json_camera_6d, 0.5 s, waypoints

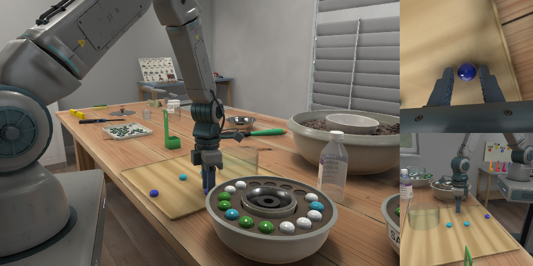R 25 154 837, 3 96 27, 28 25 -93, 34. Camera 398, -2 -96 -27
{"arm": {"position": [0.025, 0.154, 0.837], "rotation": [0.960, -0.100, 0.263, 0.280, 0.252, -0.926], "gripper": 0.034}}

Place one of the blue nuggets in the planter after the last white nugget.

{"arm": {"position": [0.024, 0.157, 0.837], "rotation": [0.959, -0.100, 0.264, 0.281, 0.252, -0.926], "gripper": 0.000}}
